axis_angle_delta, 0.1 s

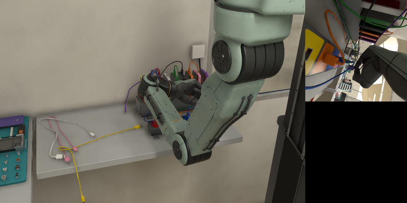R 39 -539 947, -85 33 -40, -38 -92 4, 0, tips 20 49 128, 25 61 131, 8 55 75, -14 52 67. Camera 285 672 1612, -2 -88 -47, -100 2 -1

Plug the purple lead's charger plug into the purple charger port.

position: 0.0 0.0 -0.1; rotation: -0.22 0.58 -0.78 2.5; thumb: 0.4 1.3 -0.7; index: 0.3 -1.5 -0.9; middle: 0.0 0.0 -0.1; ring: 0.0 0.0 0.0
